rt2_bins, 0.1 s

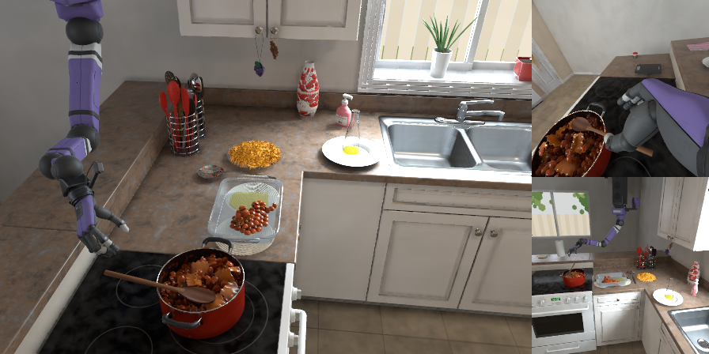R -356 -606 266, 42 -60 -68, -83 -56 -3, 60, tips 15 10 122, 22 85 123, 4 85 123, -13 85 119, -28 87 105. Base. Camera -770 -1457 1032, 63 54 -55, 65 -76 0

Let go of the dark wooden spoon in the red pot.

1 128 128 128 128 128 128 91 128 128 128 128 128 128 128 128 128 128 128 128 128 128 128 128 128 128
